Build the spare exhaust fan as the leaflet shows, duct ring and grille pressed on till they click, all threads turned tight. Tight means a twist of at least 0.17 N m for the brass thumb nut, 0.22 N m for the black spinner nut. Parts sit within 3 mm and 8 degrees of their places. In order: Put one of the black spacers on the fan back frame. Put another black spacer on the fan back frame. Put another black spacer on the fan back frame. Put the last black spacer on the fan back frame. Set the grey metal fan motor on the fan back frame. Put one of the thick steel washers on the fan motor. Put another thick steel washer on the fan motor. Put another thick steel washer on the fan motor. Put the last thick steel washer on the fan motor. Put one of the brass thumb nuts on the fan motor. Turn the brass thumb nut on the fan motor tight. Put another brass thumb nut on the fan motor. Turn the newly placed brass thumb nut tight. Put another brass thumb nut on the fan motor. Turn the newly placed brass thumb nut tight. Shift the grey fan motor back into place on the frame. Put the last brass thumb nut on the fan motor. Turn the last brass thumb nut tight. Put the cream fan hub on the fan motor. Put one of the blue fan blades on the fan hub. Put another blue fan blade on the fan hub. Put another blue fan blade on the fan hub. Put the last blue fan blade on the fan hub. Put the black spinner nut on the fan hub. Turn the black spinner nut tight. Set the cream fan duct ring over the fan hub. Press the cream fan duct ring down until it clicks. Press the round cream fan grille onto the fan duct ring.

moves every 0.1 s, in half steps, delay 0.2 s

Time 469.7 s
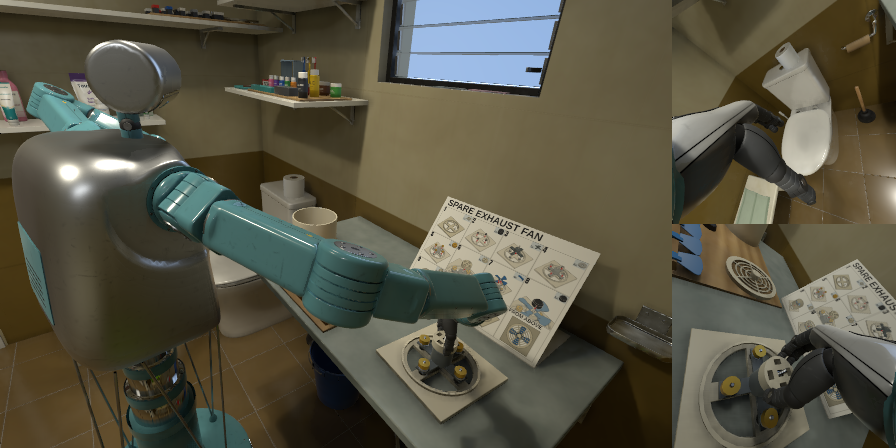C525 R570635397500600500520500598048t516515624i524577625m507577625e509562343 L369616558500600500472500404095t515512623i521394624m504394625e301533512

Rt500499500i500502500m500502500
R500494500t500498500i500502500m500502500
R500486500t500496500i500505500m500506500
R500474500
R500468500t500498500
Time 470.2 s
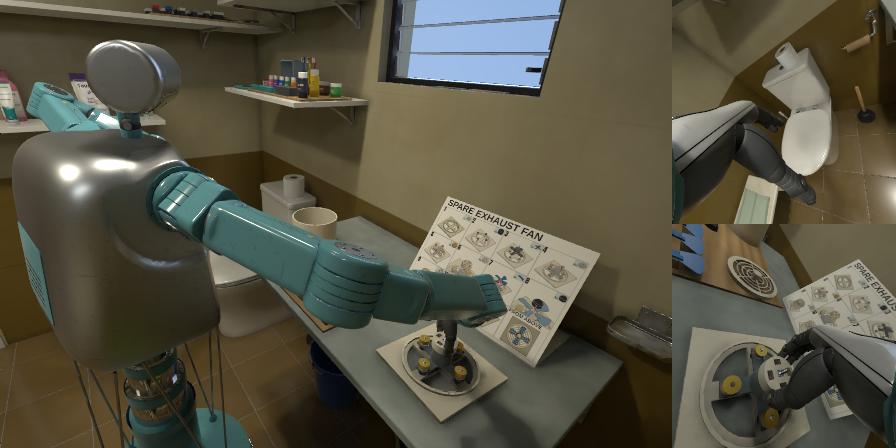C525 R570635397500600500520500598053t516512624i524580625m507579625e509562343 L369616558500600500472500404095t515512623i521394624m504394625e301533512

R500470500m500501500
R500480500
R500490500
hold
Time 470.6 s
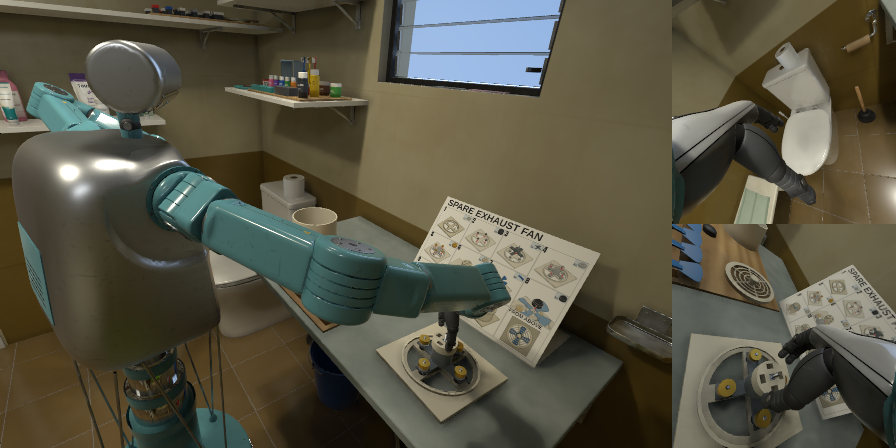C525 R570629397500600500520500598060t515509624i524584625m507584625e508559342 L369616558500600500472500404095t515512623i521394624m504394625e301533512

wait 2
Ri499502500m500499500
Rt500495501i498507501m499488496
Rt500488500i495514500m498471481
Rt500482499i494517499m499465463
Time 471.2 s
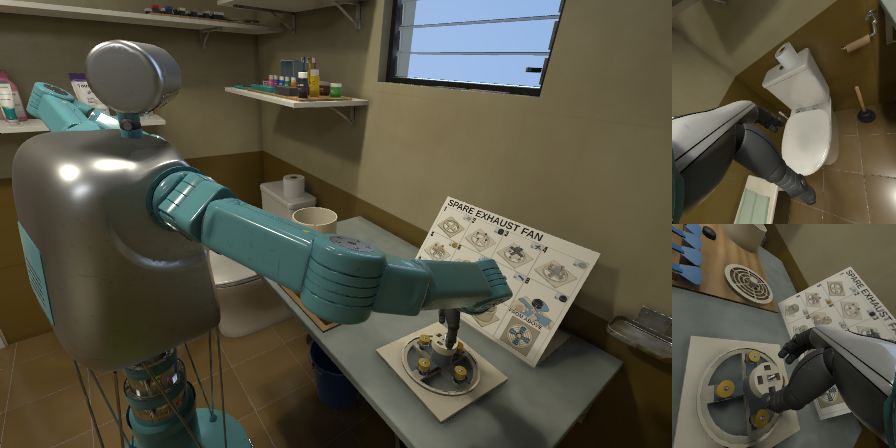C525 R570628397500600500520500598060t515509624i524584625m507584625e508559342 L369616558500600500472500404095t515512623i521394624m504394625e301533512

Rt500484498i494514498m501474461
Ri496507498m501488473
hold
Rm500498493
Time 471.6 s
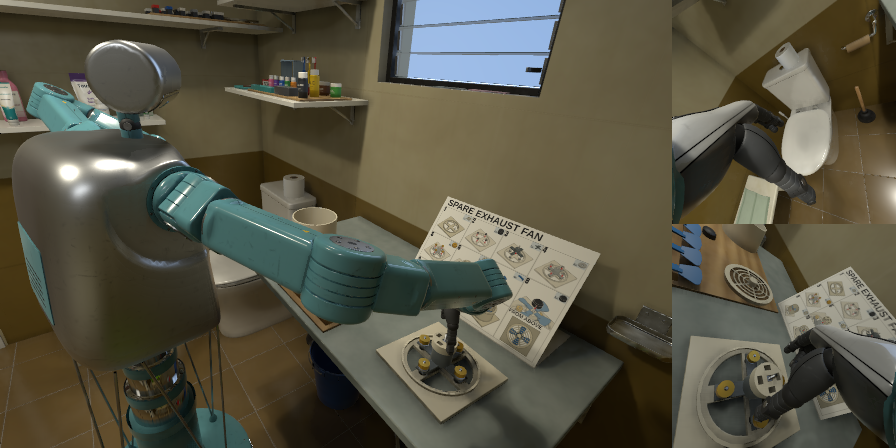C525 R570628397500600500520500598069t515491624i518604625m505547590e508559342 L369616558500600500472500404095t515512623i521394624m504394625e301533512

Rm500500495
R505500505500496500500t500505501i500494501
R512500518500488500500t500510501i500488501
R512498540500476500500t500512501i500489500
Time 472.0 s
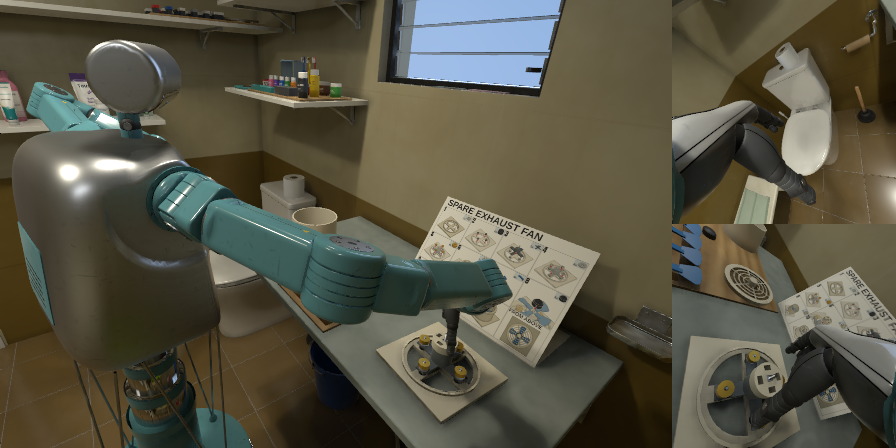C525 R570628397500600500520500598070t515488623i516603625m506543576e508559342 L369616558500600500472500404095t515512623i521394624m504394625e301533512

R503496567500462500500t500511499
R478496581500460500500t500511493i500493490e528530551
R448494579498468499500t500512486i500489483
R423490573500476500500t502514488i500490484
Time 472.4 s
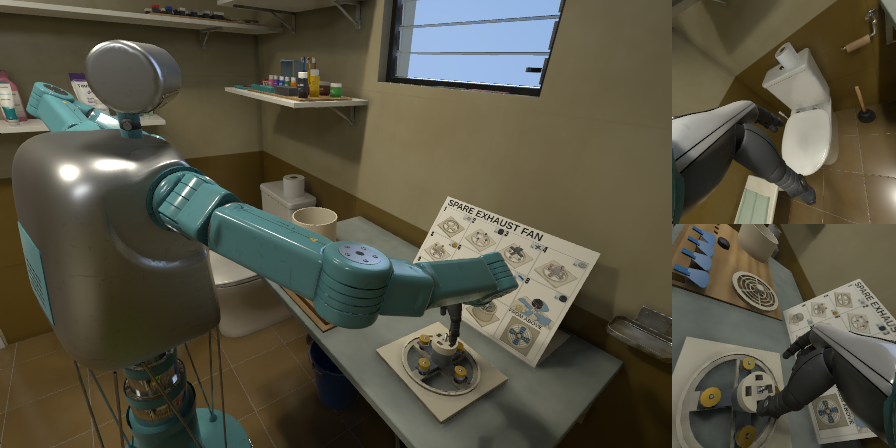C525 R572628405500600501503499600051t515501624i516590626m506544574e512566349 L369616558500600500472500404095t515512623i521394624m504394625e301533512

R411494563500482500500t502503501i501491491
R409496561500486500500t500492511i501490497
R409498561499486502500t500495509i500500499
R409498561501486502500t500509496i500500499m500500498
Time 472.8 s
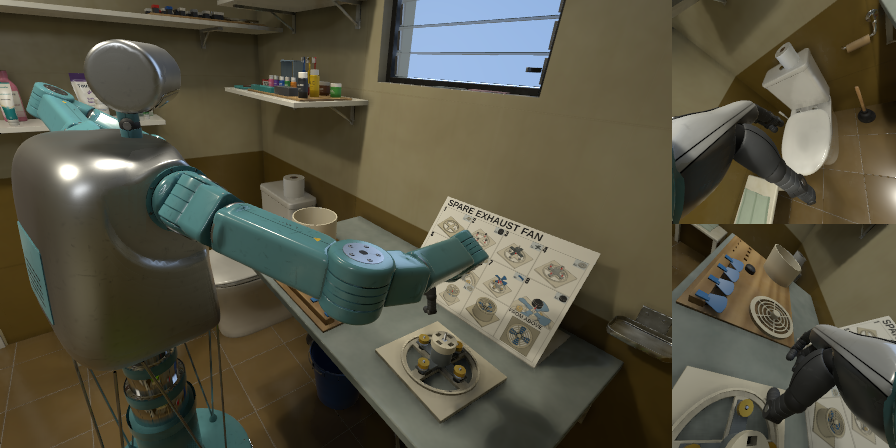C525 R557626420501600500483500599032t516513613i516576608m506544574e513566350 L369616558500600500472500404095t515512623i521394624m504394625e301533512

R411500561501486502500t499506488i500496500m501500500
R411500561502486501500t500508485i501495500
R411502561502486501500t500506490i500495500m500500501
R410504559500484500500t501508495i500498500
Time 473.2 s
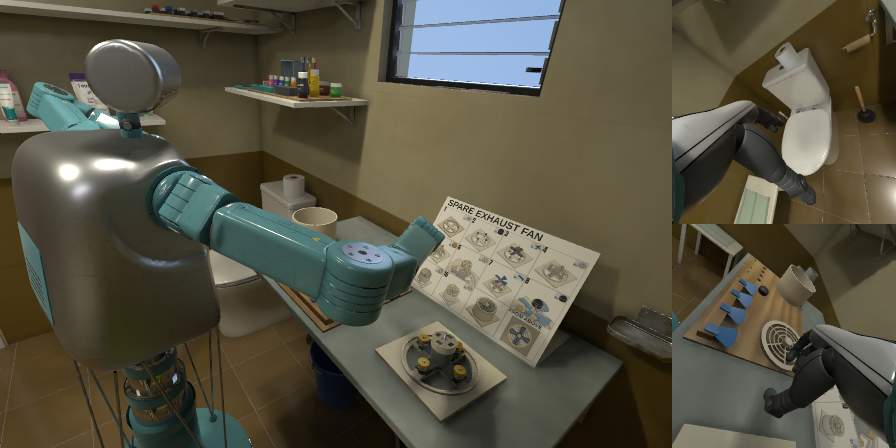C525 R538626432500600499474501596027t516516616i517572607m506544573e513566350 L369616558500600500472500404095t515512623i521394624m504394625e301533512

R409506561499484502500t501507499
R411508561501486502500t500501499i501495499m500500499e514524541
R411512561502486501500t500497500i500499500m500500501
R412514559500486500500t500502500i500501500m500500501
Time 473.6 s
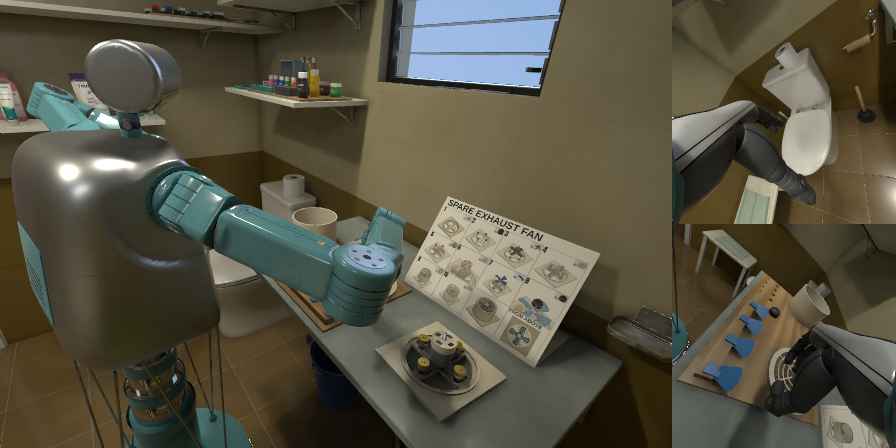C525 R519627445500600499463501593018t517523607i517568608m506543574e515571355 L369616558500600500472500404095t515512623i521394624m504394625e301533512

R412518559500486500500t500503499i500499499m500500499
R412520559500486500500t500501500i500501500m500500499
R412524559500486500500t500501500i500499500
R414526558502486501500t501501500i500502501m500500501
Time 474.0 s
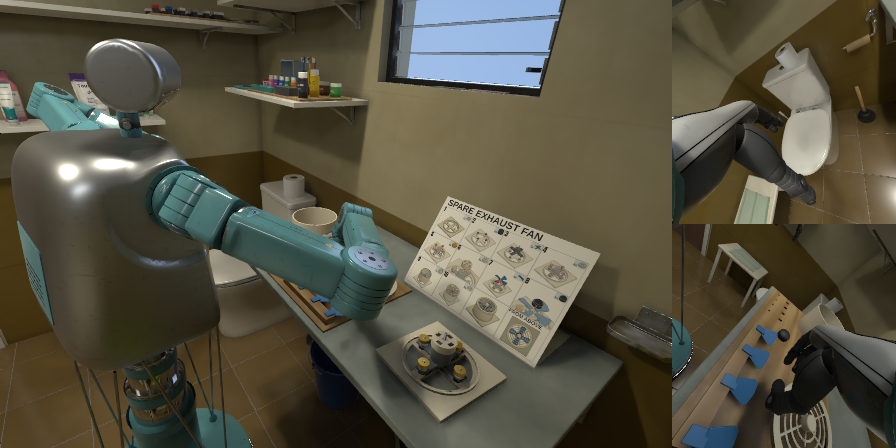C525 R501630458500600500454500589016t517525606i517567607m506543574e517578367 L369616558500600500472500404095t515512623i521394624m504394625e301533512

R419528557502486501500
R432524546500488500500t500501500e493530564
R450516532500492500500
R473508518
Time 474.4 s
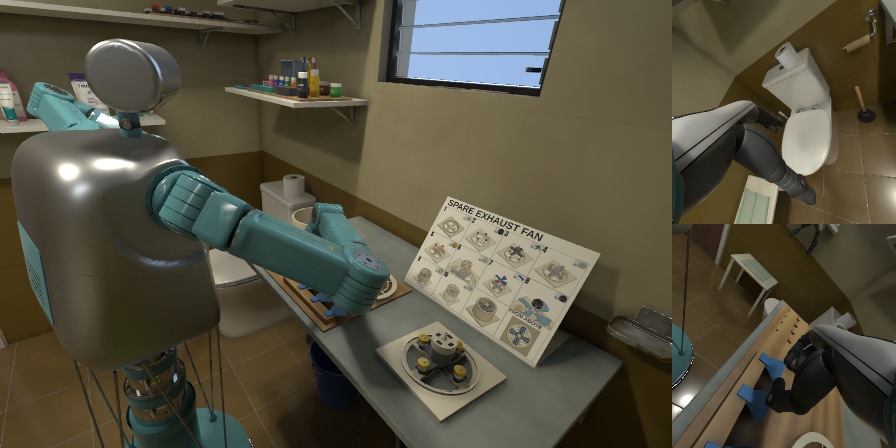C525 R483635470500600500445500584015t517526606i518567608m506543574e516587382 L369616558500600500472500404095t515512623i521394624m504394625e301533512

R490504508
hold
hold
R502512501
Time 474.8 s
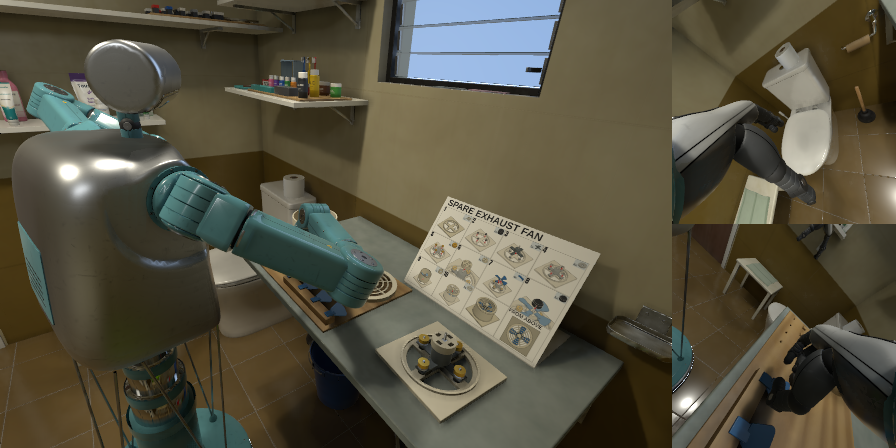C525 R475638475500600500442500582014t517526606i518568608m506543574e515590389 L369616558500600500472500404095t515512623i521394624m504394625e301533512

R502526501
R499538502500498500500
R499542502
R500538500
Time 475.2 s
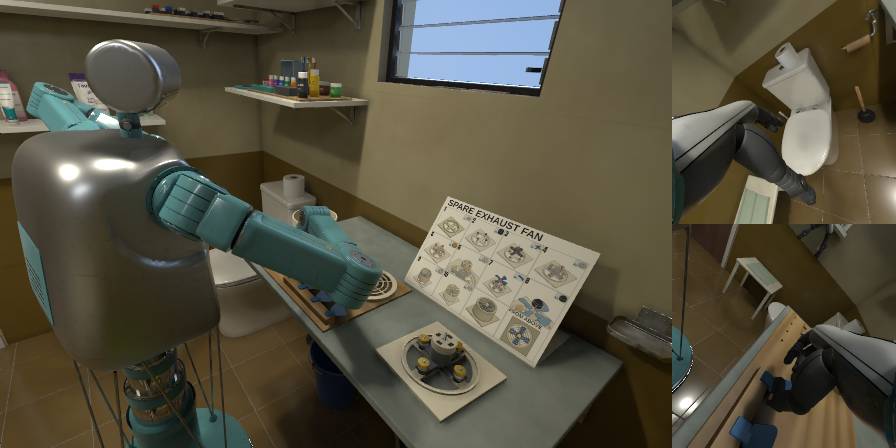C525 R476640475500600500442500582014t517526606i518568608m506543574e515591389 L369616558500600500472500404095t515512623i521394624m504394625e301533512

R500528500t500503500i500497500
R500518500t500505500i500495500
R500508500i500495500
Ri501495500
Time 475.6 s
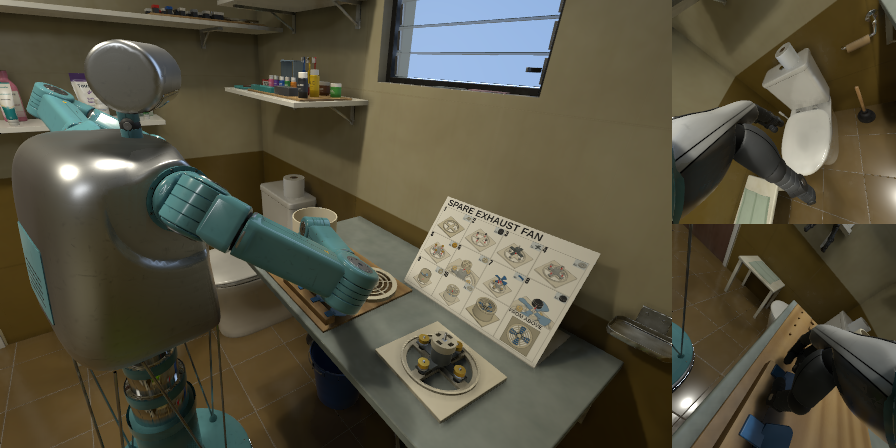C525 R476648475500600500441500581014t517527606i518567608m506543574e513594389 L369616558500600500472500404095t515512623i521394624m504394625e301533512

Ri501495500
Rt501502500i501495500
Ri500497500
Rt500501498i500498498m500500499
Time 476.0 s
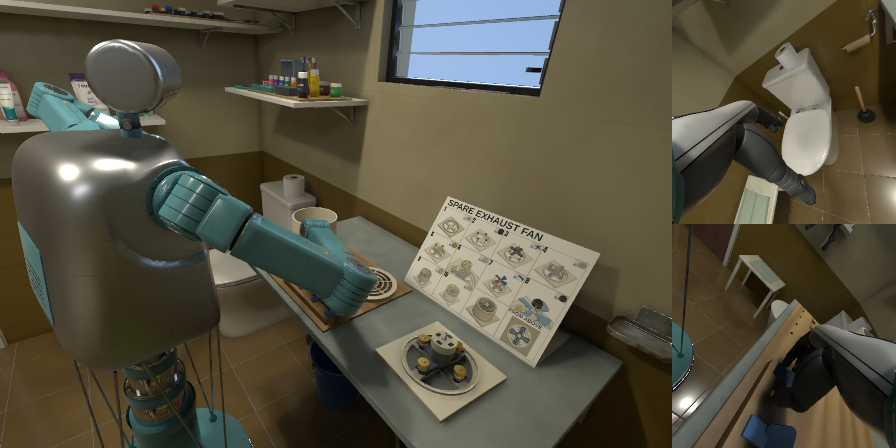C525 R476649475500600500441500581006t517531607i518561608m506543574e513595389 L369616558500600500472500404095t515512623i521394624m504394625e301533512

Rt500504497i500496497m500500497
Rt500506496i501494496
R500494500m500500497
R500482500t501507497i502491496m500500497
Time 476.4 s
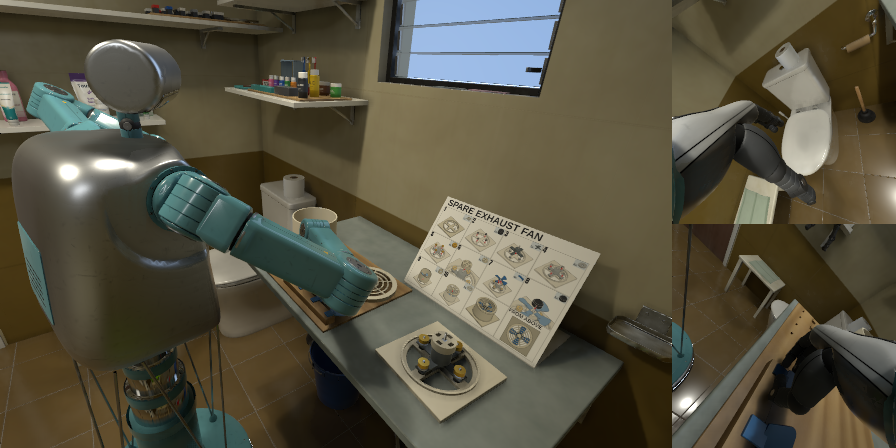C525 R476649475500600500442500581006t517531606i518560608m506543573e513595389 L369616558500600500472500404095t515512623i521394624m504394625e301533512

R500470500m500500497
R500462500m500500497
R502460499
R503460497499502502500t500507496m500500497
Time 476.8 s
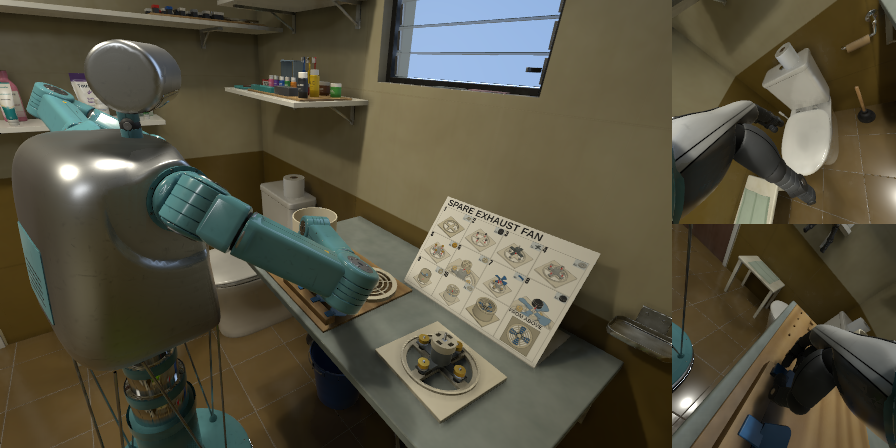C525 R476646475500600500442500581005t518532607i519560608m506544569e514594389 L369616558500600500472500404095t515512623i521394624m504394625e301533512

R505460495500504500500
R508460492500504500500m500500497
R513462491500506500500
R516464488500508500500
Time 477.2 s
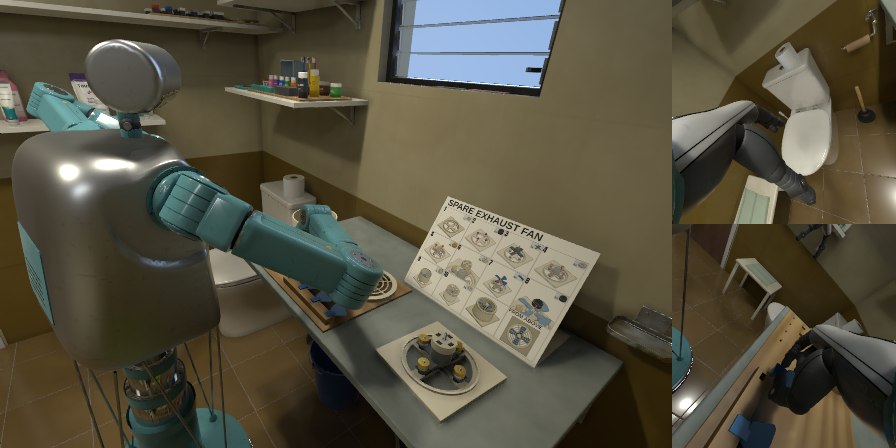C525 R476637474500600500443500582005t518532607i519560608m506544566e515590388 L369616558500600500472500404095t515512623i521394624m504394625e301533512

R527464478500512500500m500501498
R541462463499520502500
R562466446499530502500
R581478430500538500500
